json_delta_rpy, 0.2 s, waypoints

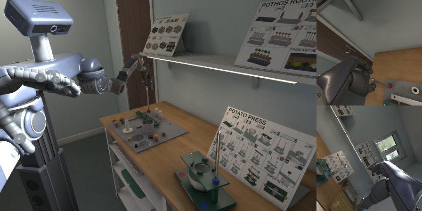R 321 -358 540, 67 23 -71, 36 73 58, 96, tips 15 -12 123, 21 106 124, 4 106 125, -13 107 122, -28 104 102. L 181 864 268, 0 -1 -100, -19 -98 1, 26, tips 15 -26 124, 24 -67 125, 6 -67 125, -10 -40 66, -22 -39 59. Base. Camera 569 -629 675, -19 91 -37, 98 18 -6

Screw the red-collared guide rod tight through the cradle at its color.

{"right": {"position": {"x": -0.1, "y": -1.0, "z": -0.4}, "rotation": {"roll": -0.2, "pitch": 0.1, "yaw": -0.1}}, "left": {"position": {"x": -10.8, "y": 14.3, "z": -6.0}, "rotation": {"roll": 0.4, "pitch": 0.3, "yaw": 1.5}, "thumb": {"thumb_x": 0.0, "thumb_y": -0.8, "thumb_z": 0.0}, "index": {"index_x": 0.0, "index_y": -0.1, "index_z": 0.0}, "middle": {"middle_x": 0.0, "middle_y": -0.3, "middle_z": -0.2}, "ring": {"ring_x": -0.1, "ring_y": -1.0, "ring_z": -0.9}, "little": {"little_x": 0.6, "little_y": -0.8, "little_z": 0.4}}}
